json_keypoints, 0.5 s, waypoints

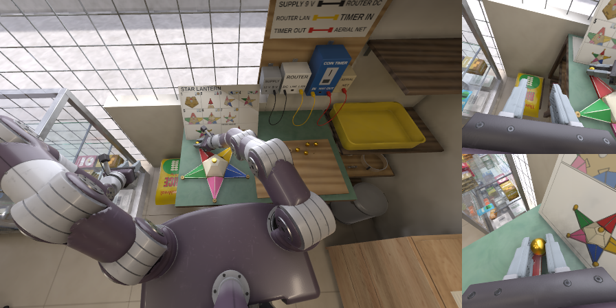R 603 84 23, 44 66 -61, 84 -55 1, 25. L 419 345 200, 78 -7 -62, -9 -100 0, 40. Base. Camera 10 -9 885, 50 -8 -86, -16 -99 0
{"right": {"points": [550.1, 5.1, 96.1, 583.9, 96.5, 22.7, 621.4, 72.0, 23.1]}, "left": {"points": [325.2, 353.7, 274.9, 415.9, 315.1, 200.2, 421.4, 374.6, 200.0]}, "base": [0.0, 0.0, 0.000]}

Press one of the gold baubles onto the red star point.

{"right": {"points": [548.0, 6.0, 96.8, 584.6, 95.3, 22.8, 616.8, 73.9, 23.0]}, "left": {"points": [324.3, 353.9, 275.0, 415.0, 315.3, 200.3, 420.5, 374.8, 200.1]}, "base": [0.0, 0.1, 0.001]}
